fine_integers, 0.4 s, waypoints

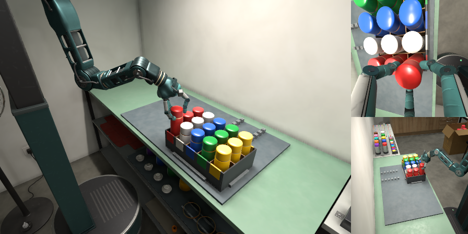R 365 -344 205, 25 -17 -95, -79 54 -31, 49, tips 0 -31 152, 29 17 152, -29 17 152. Base. Camera -98 -920 632, 53 67 -52, 78 -62 0
36467,-34442,20488,-13861,26213,-4065,4913,0,-3135,15203,2939,1697,15193,-2884,1665,15190,0,0,0

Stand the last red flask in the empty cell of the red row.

36367,-34394,15568,-13851,26211,-4119,3443,0,-1814,14758,1258,737,14544,-1224,717,14543,1,0,1
